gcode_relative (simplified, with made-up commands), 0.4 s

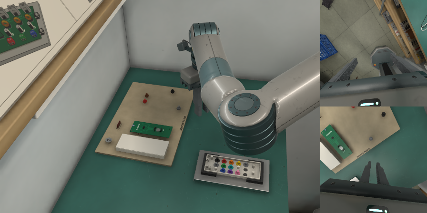R 241 -644 64, -1 1 -100, -96 29 1, 20. L 413 156 324, 0 0 -100, 0 -100 0, 128. Base. Camera 921 -188 785, -55 -52 -65, -65 76 -5

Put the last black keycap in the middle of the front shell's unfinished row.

T1 G91 G1 X-31.4 Y-86.8 Z-0.1 A0.0 B0.0 C-4.9 S19.7
T2 G91 G1 X0.0 Y-0.4 Z0.1
